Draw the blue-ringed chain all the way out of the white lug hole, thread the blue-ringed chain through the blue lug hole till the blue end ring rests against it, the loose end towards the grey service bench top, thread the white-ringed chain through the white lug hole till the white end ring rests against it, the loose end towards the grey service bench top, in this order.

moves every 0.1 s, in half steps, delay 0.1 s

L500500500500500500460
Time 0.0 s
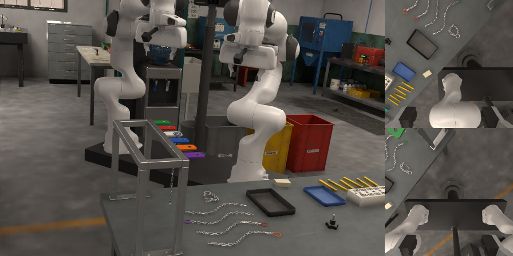C517 R472553634500600500411500546080e427534738 L551562609500600500411500546080e594542714

L495500496500498500460
L488500487500496500460
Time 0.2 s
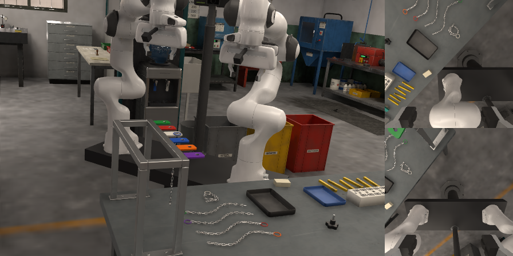C517 R472553634500600500411500546080e427534738 L551562608500600500411500546080e594542714

L475502471500490500500
L460506454500482500460
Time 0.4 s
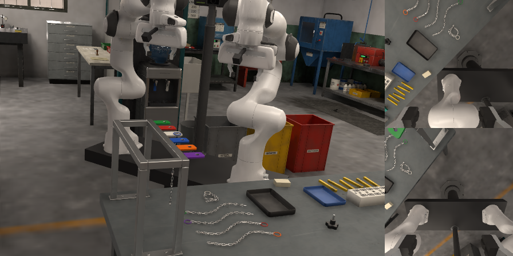C517 R472553634500600500411500546080e427534738 L549561606500600500410500544063e593541713

L446512440500478500479
L437520430500474500500
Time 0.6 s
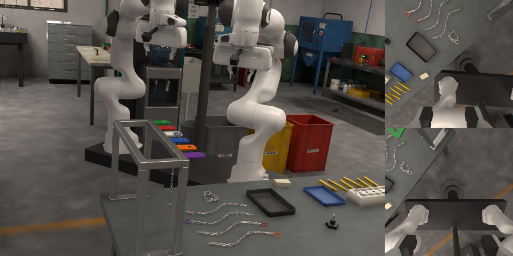C517 R472553634500600500411500546080e427534738 L544562601500600500407500537040e590538708

L432528426500472500500
L431534425500472500500
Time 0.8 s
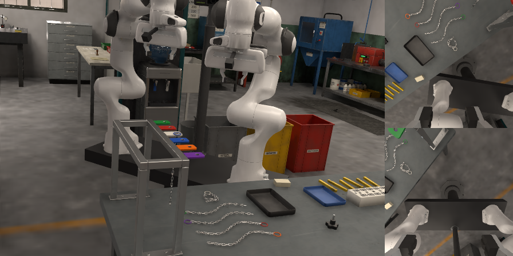C517 R472553634500600500411500546080e427534738 L536565593500600500404500526032e586535701

L433534424499472502500
L433536424499474502500
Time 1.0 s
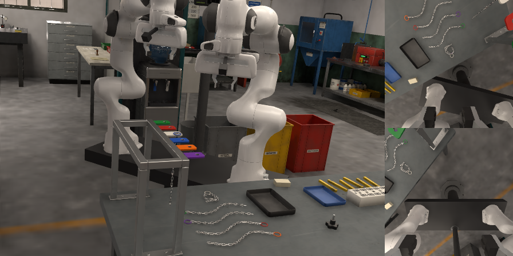C517 R472553634500600500411500546080e427534738 L529568584501600501401500516032e581532693

L432536426497474501500
L431536425498472499500
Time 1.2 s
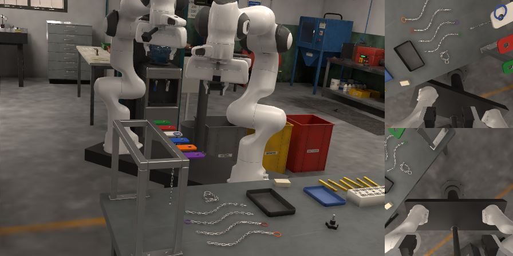C517 R472553634500600500411500546080e427534738 L521572576500600501400500505032e577531684

L431534423500472500500
L431536423499472502500
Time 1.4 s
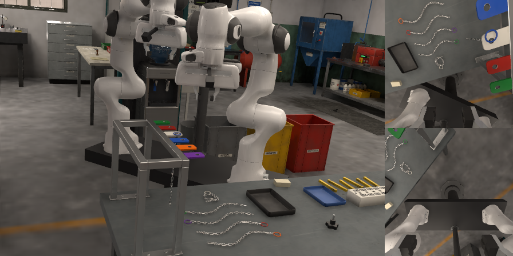C517 R472553634500600500411500546080e427534738 L513576568501600501400501494032e573531674

L436536428497474501500
L438532433497476501500
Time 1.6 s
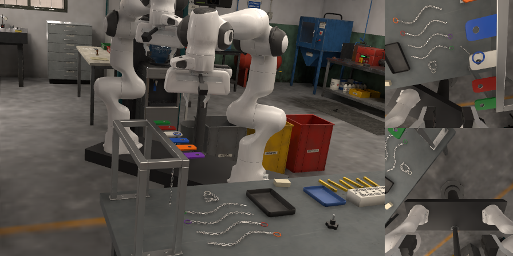C517 R472553634500600500411500546080e427534738 L506580559500600501402501483032e569532664

L447526443499480502500
L463520457499486502500
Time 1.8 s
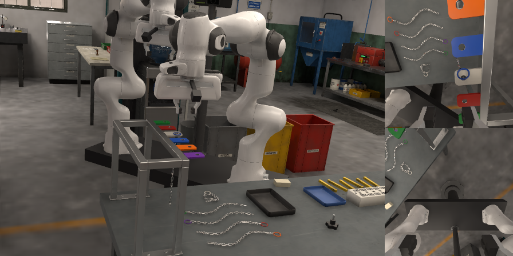C517 R472553634500600500411500546080e427534738 L499584552500600501404500474032e565534655

L479510477497492501500
L491504490
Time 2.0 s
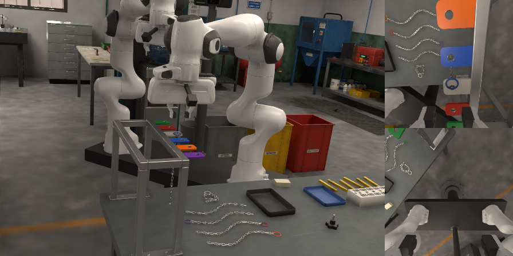C517 R472553634500600500411500546080e427534738 L496585548500600501405500469032e562537649

hold
L500498500500500500500
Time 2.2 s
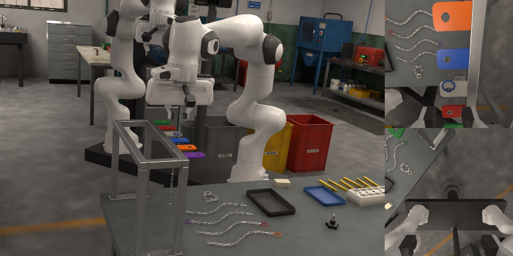C517 R472553634500600500411500546080e427534738 L495586547500600500405500469032e561537648

hold
L500500500
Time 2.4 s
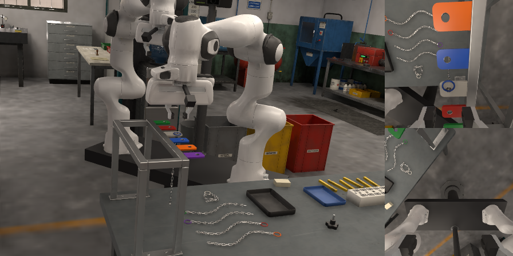C517 R472553634500600500411500546080e427534738 L495585547500600500405500468032e561537647

hold
L500508500
L500518500
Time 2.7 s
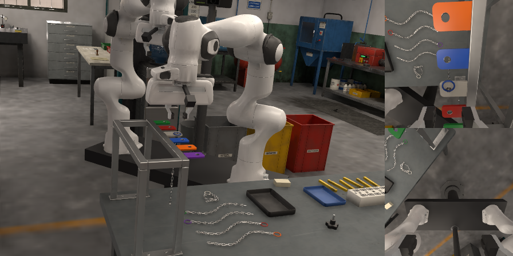C517 R472553634500600500411500546080e427534738 L495586547500600500405500468032e561538647

L502532501
L502546501
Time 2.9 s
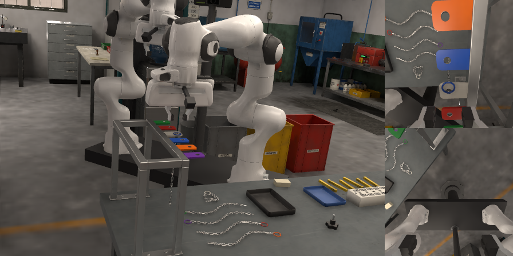C517 R472553634500600500411500546080e427534738 L495588547500600500405500468032e561537648

L500544500
L500532500
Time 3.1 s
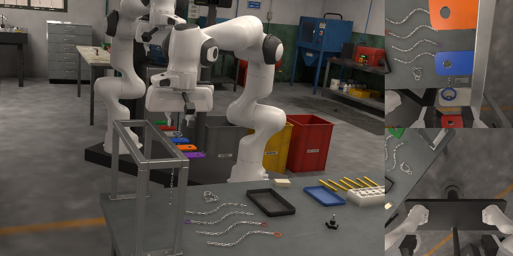C517 R472553634500600500411500546080e427534738 L496592548500600500405500468032e562537648

L500518500
L500510500
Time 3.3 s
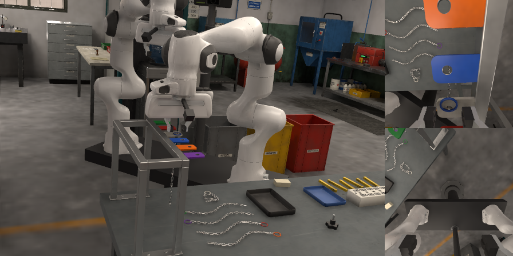C517 R472553634500600500411500546080e427534738 L496596548500600500405500468032e562537648

L500508500
L500504500
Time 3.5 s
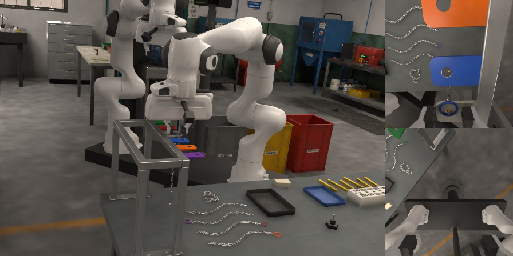C517 R472553634500600500411500546080e427534738 L496597547500600500405500468032e562537648

L500502500
hold
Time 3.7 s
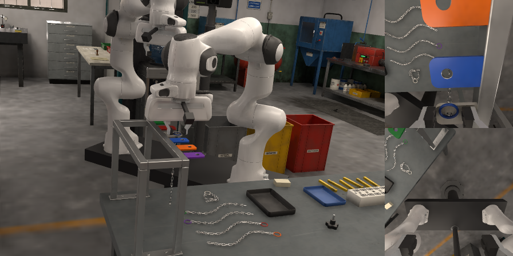C517 R472553634500600500411500546080e427534738 L496598548500600500405500468031e562537648

hold
L500502500500500500468
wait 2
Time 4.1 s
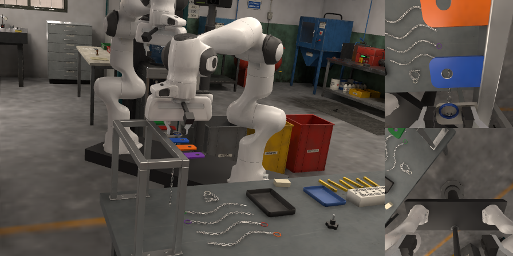C517 R472553634500600500411500546080e427534738 L496598548500600500405500468031e562537648

hold
L500502500
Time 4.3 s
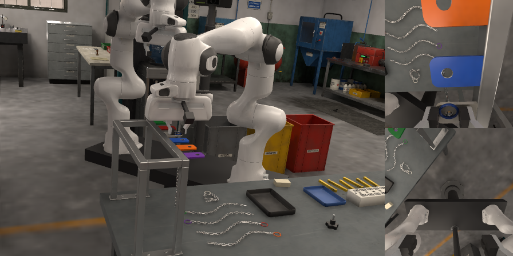C517 R472553634500600500411500546080e427534738 L496598548500600500405500468023e562537648

hold
hold
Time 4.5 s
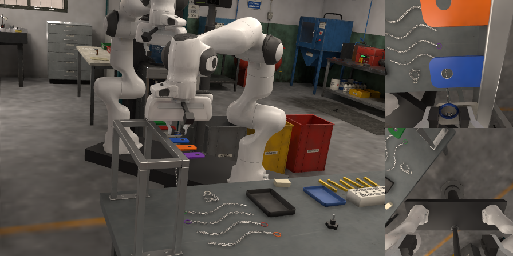C517 R472553634500600500411500546080e427534738 L496598548500600500405500468023e562537648

L500500500500500500510
hold
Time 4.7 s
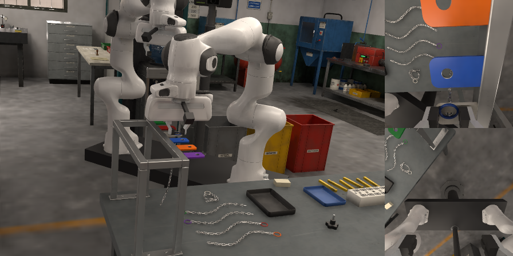C517 R472553634500600500411500546080e427534738 L496598548500600500405500468023e562537648

hold
L500500500500500500492
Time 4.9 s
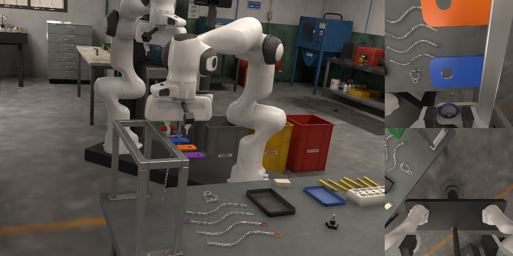C517 R472553634500600500411500546080e427534738 L496598548500600500405500468033e562537648

hold
hold
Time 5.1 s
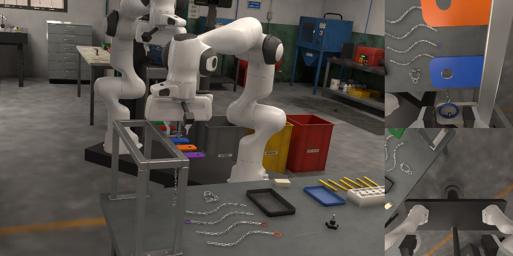C517 R472553634500600500411500546080e427534738 L496598548500600500405500468033e562537648

hold
hold
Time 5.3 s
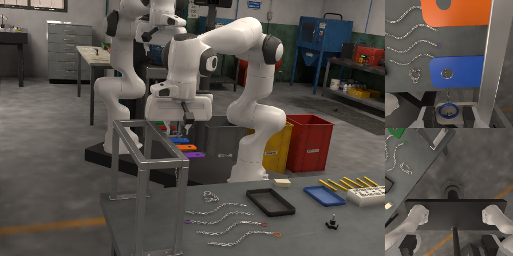C517 R472553634500600500411500546080e427534738 L496598548500600500405500468032e562537648

hold
hold
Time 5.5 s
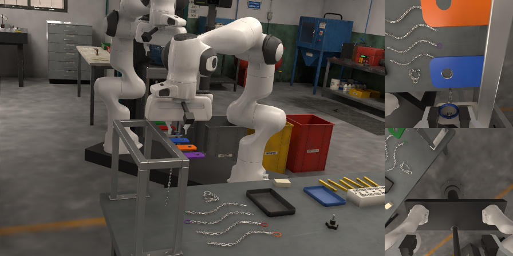C517 R472553634500600500411500546080e427534738 L496598548500600500405500468024e562537648

hold
hold
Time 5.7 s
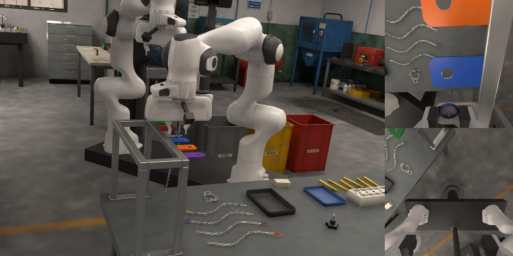C517 R472553634500600500411500546080e427534738 L496598548500600500405500468024e562537648

hold
hold
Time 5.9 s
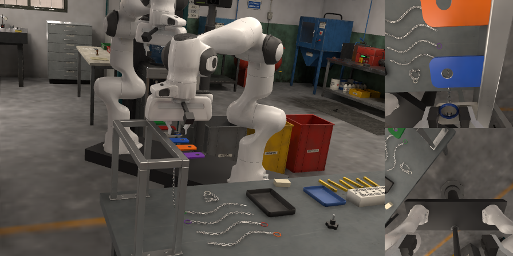C517 R472553634500600500411500546080e427534738 L496598548500600500405500468024e562537648

hold
hold
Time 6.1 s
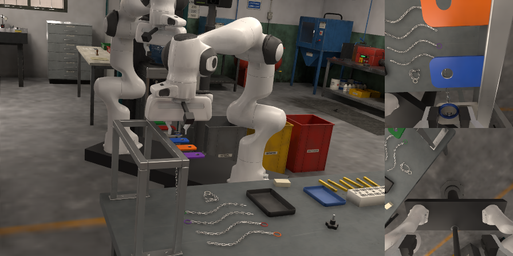C517 R472553634500600500411500546080e427534738 L496598548500600500405500468024e562537648

hold
hold
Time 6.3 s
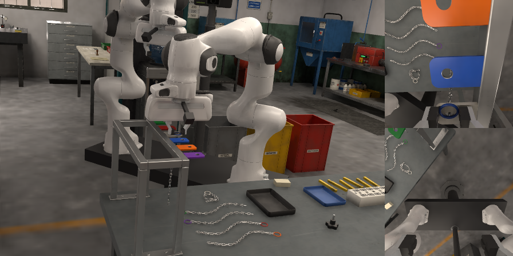C517 R472553634500600500411500546080e427534738 L496598548500600500405500468024e562537648

hold
hold
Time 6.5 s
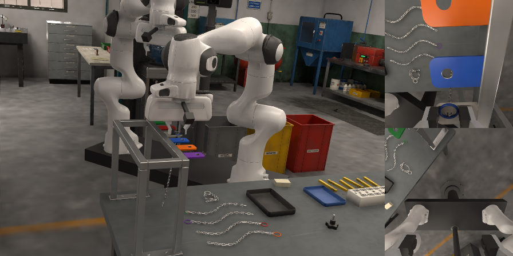C517 R472553634500600500411500546080e427534738 L496598548500600500405500468024e562537648

hold
hold
